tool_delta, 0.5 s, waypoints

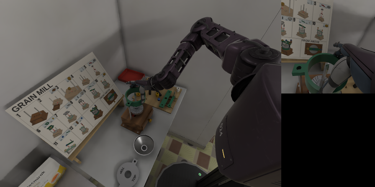R -51 521 461, -46 87 -18, -54 -11 83, 81, tips 6 -18 99, 22 116 86, 2 92 106, -12 90 102, -18 32 45. Base. Camera 742, -3 74 67, 100 4 0

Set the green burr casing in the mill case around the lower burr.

R494499511500500500500t498516505i500500500m501481501r502490502l500500500 B500500500
